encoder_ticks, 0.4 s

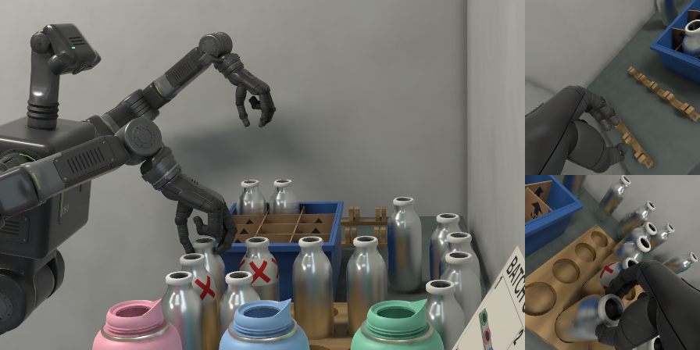R joints 127 78 -99 123 -99 72 -140, 464 -312 948, 0 0 -100, 99 13 0, 39, tips 15 19 124, 23 73 126, 6 72 125, -10 40 66, -21 39 59. L joints 138 83 -93 99 99 -87 3, 449 440 1054, 0 0 -100, -96 26 0, 26, tips 15 -27 124, 21 -68 126, 4 -67 125, -9 -33 67, -20 -33 62. Torso joints 172. Base. Camera 778 -1748 1384, -14 97 -21, 99 13 -5
3494,2933,924,3442,924,2872,451,39,15,19,124,23,73,126,6,72,125,-10,40,66,-21,39,59,3622,2990,995,3171,3175,1061,2087,26,15,-27,124,21,-68,126,4,-67,125,-9,-33,67,-20,-33,62,172,0,0,2048

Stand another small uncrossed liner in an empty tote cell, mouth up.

3495,2932,924,3442,924,2872,451,18,14,20,125,23,63,126,6,64,125,-10,40,66,-21,39,59,3622,2991,995,3171,3175,1061,2086,25,16,-28,124,21,-68,126,4,-66,124,-10,-33,68,-20,-34,63,171,0,0,2048
